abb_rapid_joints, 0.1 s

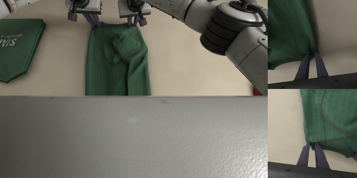R joints 76 -5 -85 36 -119 60 36, 700 7 839, 45 8 -89, -17 99 0, 17. L joints 83 22 -99 53 80 -58 -149, 699 192 840, 38 -4 -93, 9 100 0, 18. Torso joints 358. Base. Head 0 66. Camera 128 0 1304, 41 0 -91, 0 -100 0
T_ROB_R: MoveAbsJ [76.3,-5.3,-85.1,35.6,-119.1,59.7,36.5], vmax, fine, tool0;
T_ROB_R: g_MoveTo 17.3;
T_ROB_L: MoveAbsJ [83.0,21.7,-98.6,52.8,80.3,-57.6,-149.3], vmax, fine, tool0;
T_ROB_L: g_MoveTo 18.4;
Set_torso [358.3];
Set_base [0.0,0.0,0.0];
Set_head [0.0,65.9];

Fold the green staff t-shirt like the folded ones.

T_ROB_R: MoveAbsJ [75.8,-5.6,-85.1,34.7,-118.8,59.1,36.0], vmax, fine, tool0;
T_ROB_R: g_MoveTo 15.7;
T_ROB_L: MoveAbsJ [82.4,20.8,-98.4,51.0,81.1,-57.6,-151.0], vmax, fine, tool0;
T_ROB_L: g_MoveTo 15.4;
Set_base [-0.1,0.0,0.0];
